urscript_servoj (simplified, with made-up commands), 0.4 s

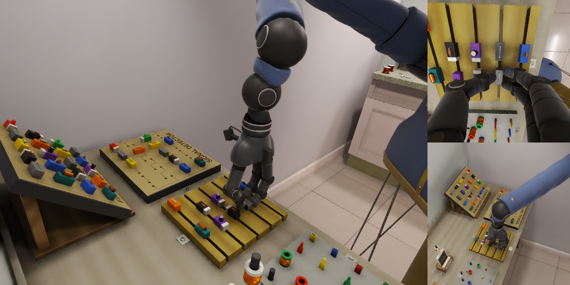R joints 116 8 -113 114 -62 16 -30, 606 119 827, 0 1 -100, -72 -70 -1, 10, tips 0 -16 176, 15 16 178, -15 16 178. Torso joints 525. Base. Camera 666 664 1261, 4 -88 -47, -99 -8 7
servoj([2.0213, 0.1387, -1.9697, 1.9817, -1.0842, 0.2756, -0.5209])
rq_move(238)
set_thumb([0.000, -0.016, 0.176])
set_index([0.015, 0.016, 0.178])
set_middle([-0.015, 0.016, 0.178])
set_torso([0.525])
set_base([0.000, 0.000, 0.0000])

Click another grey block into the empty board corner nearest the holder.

servoj([2.0472, 0.1404, -1.9693, 1.9863, -1.0771, 0.2985, -0.5160])
rq_move(255)
set_thumb([0.000, 0.021, 0.152])
set_index([0.015, -0.014, 0.162])
set_middle([-0.015, -0.016, 0.161])
set_base([0.000, 0.000, 0.0001])
